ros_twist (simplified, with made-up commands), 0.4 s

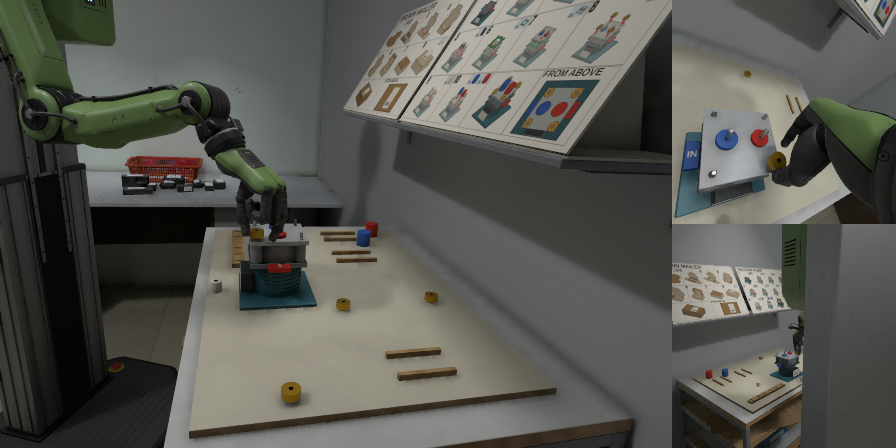R 602 -231 967, 0 0 -100, 98 -20 0, 21, tips 11 20 125, 15 69 125, 6 43 74, -10 40 66. Base. Camera 843 -850 1193, -18 94 -30, 98 20 7

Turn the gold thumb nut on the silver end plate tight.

twist: {linear: {x: -0.052, y: 0.039, z: -0.002}, angular: {x: 0.05, y: 0.01, z: 0.06}}
gripper: {position: 0.015}
thumb: {thumb_x: 0.004, thumb_y: 0.005, thumb_z: -0.002}
index: {index_x: 0.000, index_y: 0.000, index_z: 0.000}
middle: {middle_x: 0.000, middle_y: 0.000, middle_z: 0.000}
ring: {ring_x: 0.000, ring_y: 0.000, ring_z: 0.000}
cmd_vel: {linear: {x: 0.000, y: 0.000}, angular: {z: 0.000}}
